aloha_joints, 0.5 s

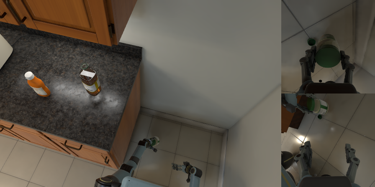R joints 19 9 94 42 -70 -34, 493 -184 232, 27 50 -82, 51 -80 -32, 94. L joints 48 -10 38 10 -33 57, 643 71 131, 44 -27 -86, 77 -37 52, 69. Torso joints 21. Camera 122 27 2039, 45 13 -88, 28 -96 0
[0.840, -0.178, 0.662, 0.179, -0.569, 1.003, 0.66, 0.329, 0.165, 1.632, 0.725, -1.230, -0.592, 0.90, 0.021]

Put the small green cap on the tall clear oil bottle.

[0.831, -0.177, 0.676, 0.190, -0.567, 0.994, 0.57, 0.328, 0.165, 1.632, 0.725, -1.229, -0.592, 0.90, 0.021]
